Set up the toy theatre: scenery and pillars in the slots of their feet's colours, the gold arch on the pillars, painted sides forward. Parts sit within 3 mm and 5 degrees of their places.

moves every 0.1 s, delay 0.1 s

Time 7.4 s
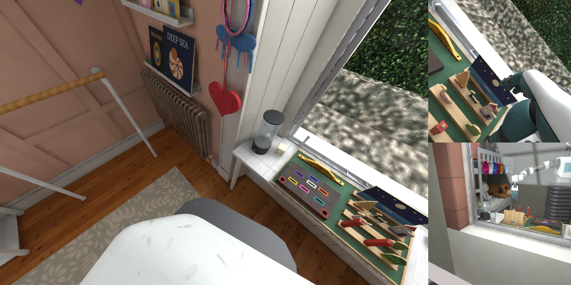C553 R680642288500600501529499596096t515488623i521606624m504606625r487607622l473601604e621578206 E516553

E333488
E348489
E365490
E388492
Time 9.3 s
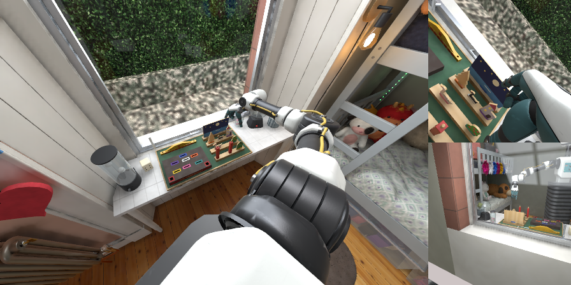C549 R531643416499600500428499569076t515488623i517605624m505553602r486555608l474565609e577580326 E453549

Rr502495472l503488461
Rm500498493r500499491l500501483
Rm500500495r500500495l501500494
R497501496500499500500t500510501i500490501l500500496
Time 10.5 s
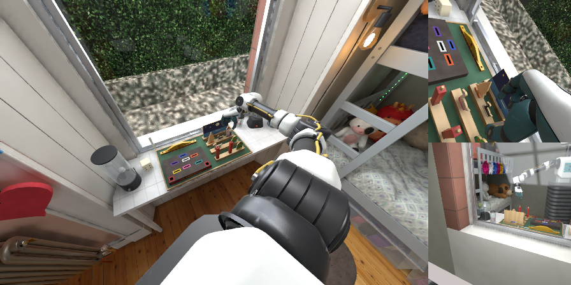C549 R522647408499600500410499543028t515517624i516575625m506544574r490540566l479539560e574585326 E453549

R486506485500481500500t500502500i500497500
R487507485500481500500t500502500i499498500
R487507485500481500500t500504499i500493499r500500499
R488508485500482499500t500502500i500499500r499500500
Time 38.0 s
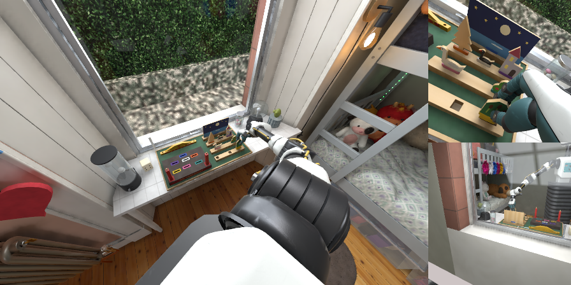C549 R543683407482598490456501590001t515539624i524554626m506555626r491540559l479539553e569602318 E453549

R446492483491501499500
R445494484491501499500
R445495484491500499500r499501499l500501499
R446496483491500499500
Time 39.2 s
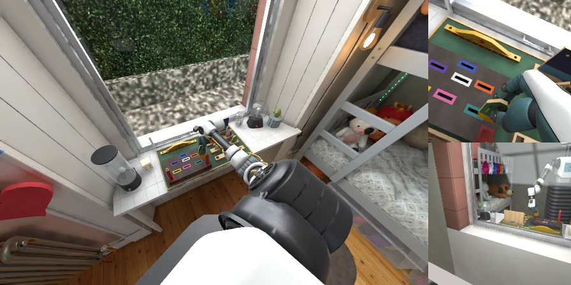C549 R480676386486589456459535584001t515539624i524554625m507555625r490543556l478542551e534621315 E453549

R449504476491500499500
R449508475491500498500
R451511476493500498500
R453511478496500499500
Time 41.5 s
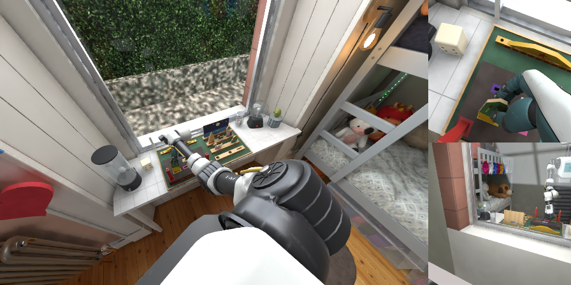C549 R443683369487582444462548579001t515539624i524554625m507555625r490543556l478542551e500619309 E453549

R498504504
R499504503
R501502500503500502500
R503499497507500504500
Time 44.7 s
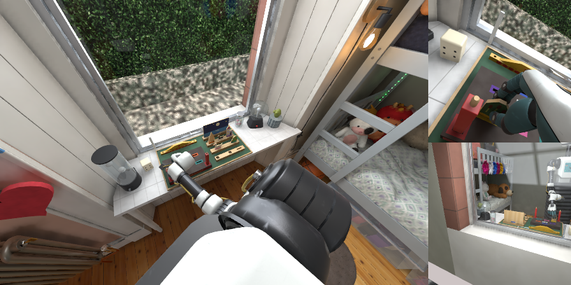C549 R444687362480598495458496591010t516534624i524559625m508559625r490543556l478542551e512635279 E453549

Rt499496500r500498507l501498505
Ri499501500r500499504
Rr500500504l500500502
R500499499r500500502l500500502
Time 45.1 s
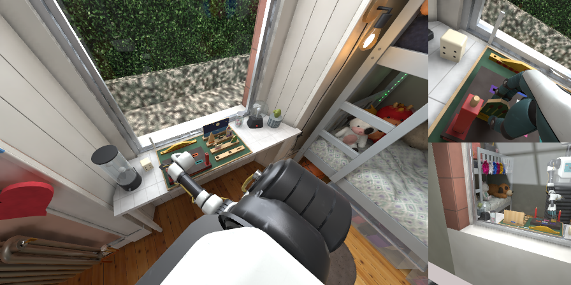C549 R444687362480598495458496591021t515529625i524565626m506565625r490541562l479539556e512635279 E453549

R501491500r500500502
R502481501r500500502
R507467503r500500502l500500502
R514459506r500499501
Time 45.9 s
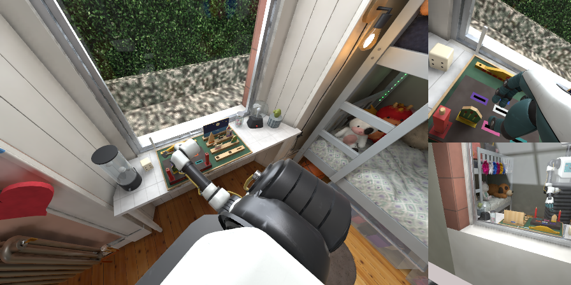C549 R454667367481598495459497591021t515529625i523565626m506565625r490540566l478539559e521635285 E453549

R547495526501499495500
R547501526501500495500
R546505528502500496500
R545508529501499496500
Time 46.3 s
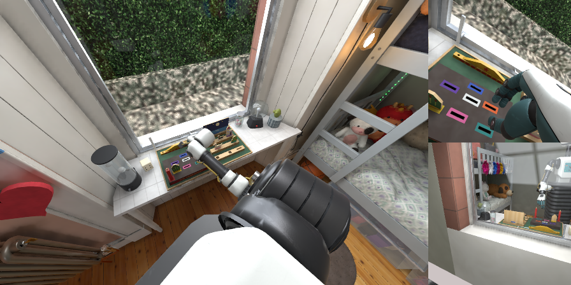C549 R472664377487599496457498590021t515529625i523565626m506565625r490540566l479539560e539631295 E453549

R542512532501499495500
R539515535502499495500
R536519535502500495500
R535521536502500495500
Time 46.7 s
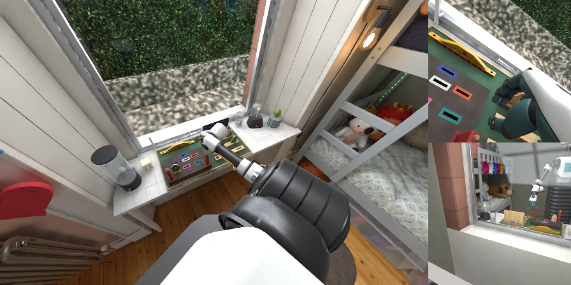C549 R490668390493600497456499590021t515529625i523565626m506565625r490540566l479539560e552623304 E453549

R534521534502500496500
R532519532502500496500
R526515524
R517510517
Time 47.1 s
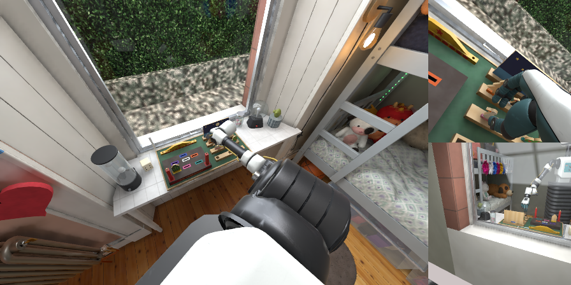C549 R504676404499600499456500590021t515529625i523565626m506565625r490540566l479539560e552619311 E453549

R508505508
hold
hold
hold
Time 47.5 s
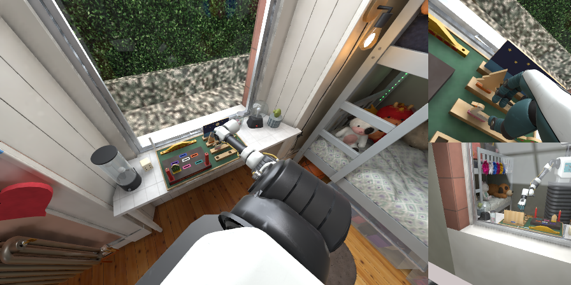C549 R509679409499600500456500590021t515529625i523565626m506565625r490540566l479539560e550618314 E453549

hold
hold
R499509499500499499500t500506500i500495500m500495500
R499518499499499499500
R499527499i500494500m500495500
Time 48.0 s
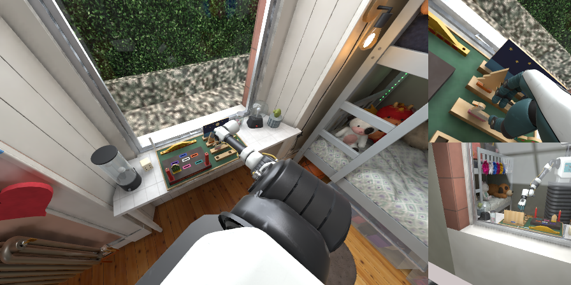C549 R509681409500600500455500589016t515531625i524562626m506563626r490540566l479539560e549618314 E453549

R500530499500499500500t500505500i500494500m500495500
R500527499t500505500i500494500m500495500
R500520499t500505500i500494500m500494500
R499511499m500494500
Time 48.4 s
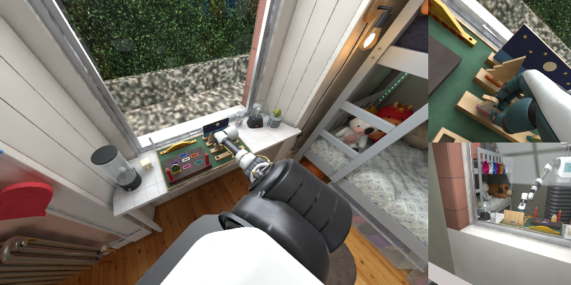C549 R509692409500600499454501589004t515537625i524555626m506556626r490540566l479539560e541620314 E453549

Rt500505499i499497499m500498499
Rt501512495i499494497m499496497r500500498l500500498
Rt502520492i498492496m499494495r500500497
R500501499t503520492i498490496m499492496r500500497l501500497
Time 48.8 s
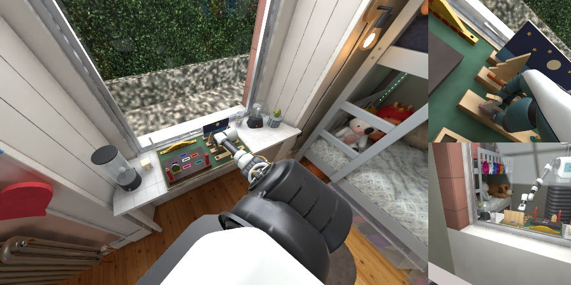C549 R509693409500600499454501589002t515538625i524554626m506555625r490540565l479539559e541620314 E453549

R500496499r500500497
R500487499t502518493r500500497l501500497
R496479497499500499500m500492496r500500497
R488475491497500499500
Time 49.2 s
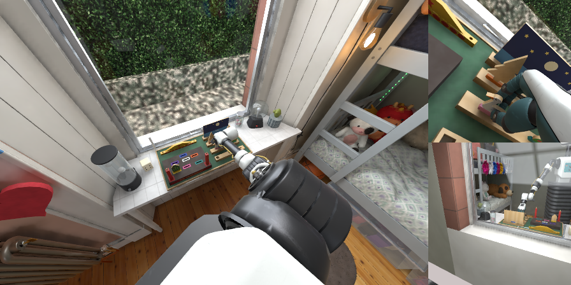C549 R509690408500600499454501589001t515539624i524554626m506555625r490540561l479539556e542620314 E453549

R476476483494501499500r500500497l500500498
R466479477490501499500
R458485473487501498500
R455493471485501498500t503518493r499501498l500501498
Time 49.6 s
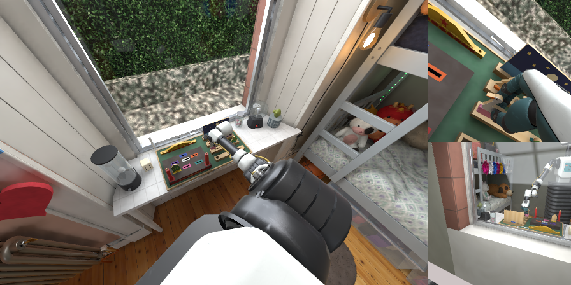C549 R499681402502599489455510589001t515539624i524554626m507555625r491540559l479540553e543621313 E453549

R453500470485501498500
R454505471485501498500
R454507472485501498500r500502499l500501499
R454507472485501498500
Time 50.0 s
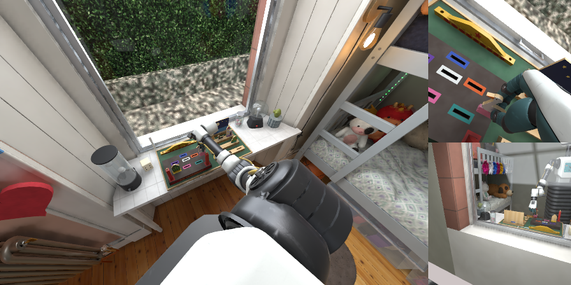C549 R478681388504594466458532585001t515539624i524554626m507555625r490541557l479541551e523623312 E453549

R455507472486501498500
R457508472487501498500
R465508476490500498500
R474507482494500499500
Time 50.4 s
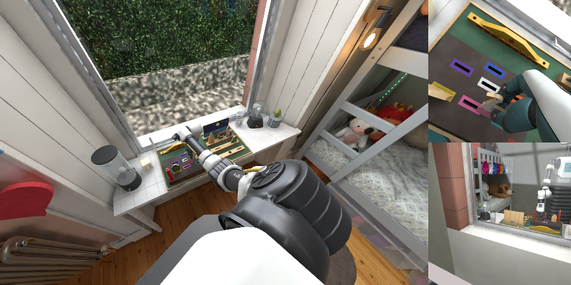C549 R463684378506587451459547578001t515539624i524554626m507555625r490542556l478541551e510620312 E453549

R485505490
R493502495
R499500498500500500500
hold
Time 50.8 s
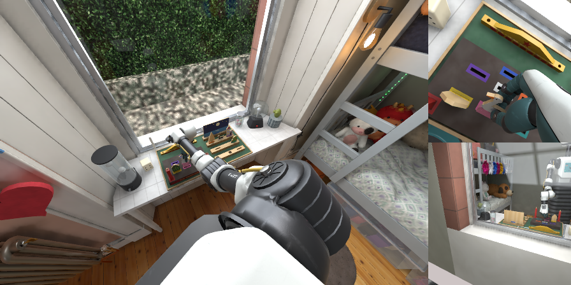C549 R458685374506585448460550577001t515539624i524554626m507555625r490542556l478541551e503619312 E453549

hold
R500501500
R499503500501501499500
R499505501502502499500
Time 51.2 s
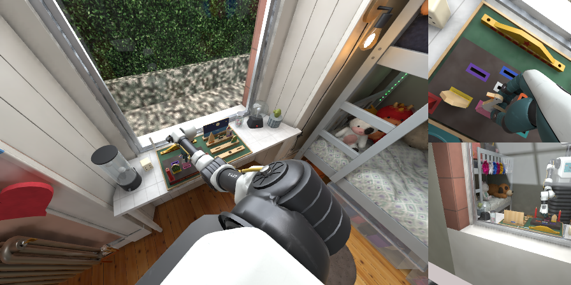C549 R458685375507585448460550577001t515539624i524554626m507555625r490542556l478541551e503619312 E453549

R499506501502503499500
R500505502502503498500
R500505502
R499505502
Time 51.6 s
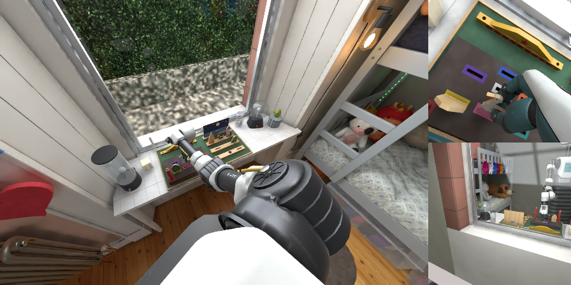C549 R458687376507586450464549579001t515539624i524554626m507555625r490542556l478541551e502618312 E453549

R499504503
R499503503
R500502502503500501500t504518493i497490496m499491496r500501499
R502500499507501503500
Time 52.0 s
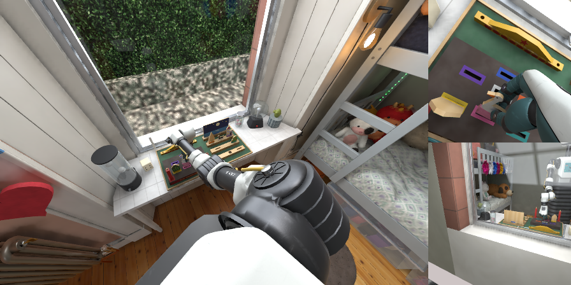C549 R457689377507586450464549579001t515539624i524554626m507555625r490542556l478541551e500616313 E453549

R505499495511501505500
R506498493512501507500
R506499493512500507500
R505500493512500506500
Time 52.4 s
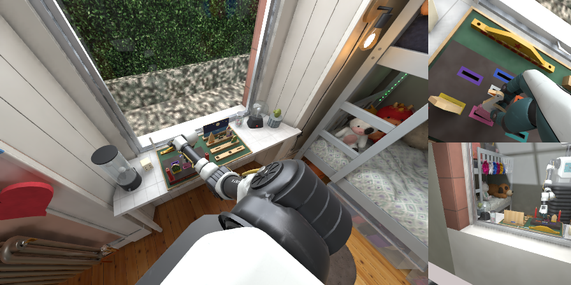C549 R459688376499593465461532586001t516539624i524554626m507555626r490543556l478541551e510626304 E453549

R504501493512500505500
R504501492512501504500
R503501493511500503500
R501503492511499500500
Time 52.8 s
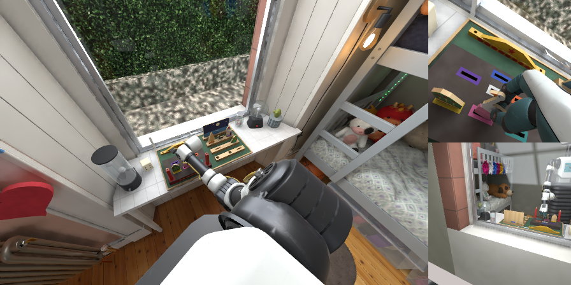C549 R460688374493598480460515591001t516539624i524554626m507555626r490543556l478541551e517631295 E453549

R499504492511499497500
R497505492511500496500
R497506493509500496500
R498506494507499497500
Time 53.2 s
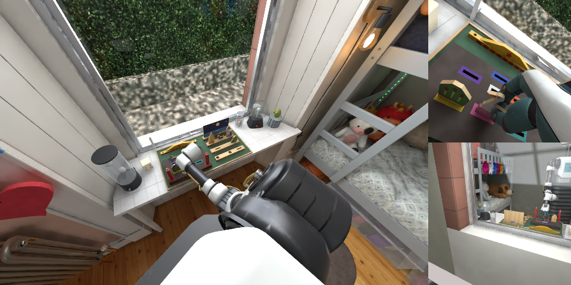C549 R459689373497600495460504592001t516539624i524554626m507555626r490543556l478541551e517634288 E453549

R499507495506500498500m498490495
R499507495506500498500
R498506496
R499503498502500499500
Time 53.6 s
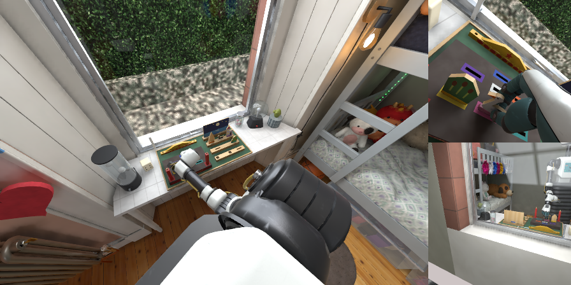C549 R459691371500600502460499591001t515539624i524554626m506555626r490543556l478541551e516634285 E453549

hold
hold
Rt502512496i499493497m500493496
Rt501504499i500498499m500498499
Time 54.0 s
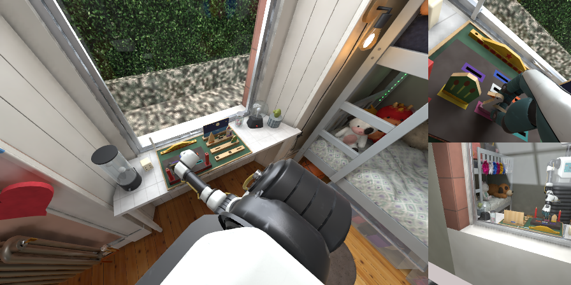C549 R459692371500600503460498591001t515539624i524554626m506555626r490543556l478541551e516634284 E453549

Rt500499500i500501500m500501500
Rt500497500i500504500m499504500
R499502499t500495500i500506500m500506500r500500501
Rt500487500i499514500m500512500r500499502l501498503
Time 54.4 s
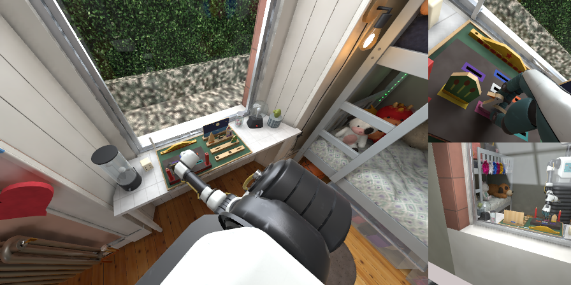C549 R459692371500600502460498591006t515536624i524557626m506558625r490543556l478541551e516634284 E453549

Rt500491500i500510500m500509500r500498506l500498505
Rr500499504l500499504
Rm500501500r500499507l500500502
Rl500500502
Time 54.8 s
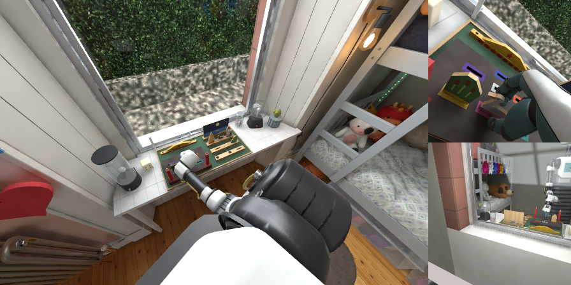C549 R459692371500600502460498591026t515527624i524568626m506568625r490541561l478540555e516634284 E453549

R500498499
R501490500i500499500r500500502
R504479501l501500502
R510467505
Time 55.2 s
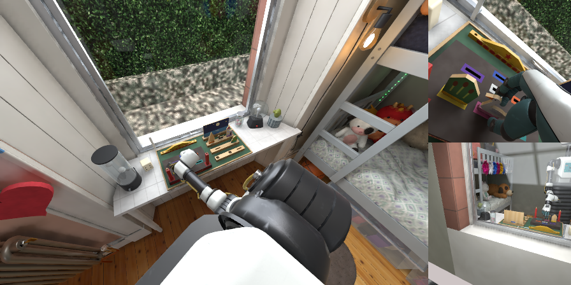C549 R460688372500600502460498591026t515526624i524567626m506567625r490540566l478539557e517635284 E453549

R519460509
R529460514l500500501
R537465519499501500500
R543473522
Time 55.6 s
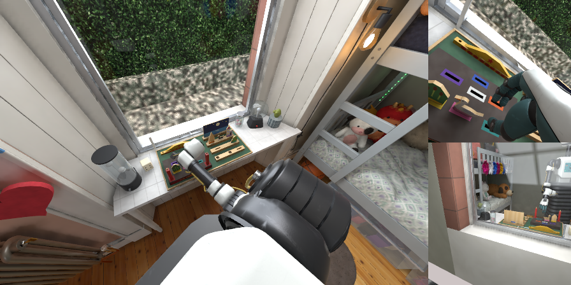C549 R468674376500600503460498592026t515526624i524567626m506567625r490540566l479539559e524634287 E453549

R545479524499502500500
R547486524
R548492524
R550498522500501500500
